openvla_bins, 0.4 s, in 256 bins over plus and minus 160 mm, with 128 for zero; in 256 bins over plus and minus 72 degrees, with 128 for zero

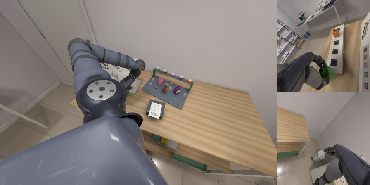R 469 378 -53, 0 63 77, 89 -36 29, 96, tips 15 -12 123, 21 106 124, 4 106 125, -13 107 122, -28 104 102. L -96 -19 715, -1 63 78, 90 -33 28, 30, tips 15 -24 124, 24 -69 125, 6 -69 125, -10 -43 56, -22 -42 51. Base. Head 63 51. Camera 684, 0 -63 -77

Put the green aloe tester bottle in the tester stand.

128 128 128 128 128 128 255 128 128 128 128 128 128 128 128 128 128 128 128 128 128 128 63 128 134 128 93 85 40 128 128 128 128 128 128 128 128 128 128 128 128 128 128 128 128 128 128 128 128
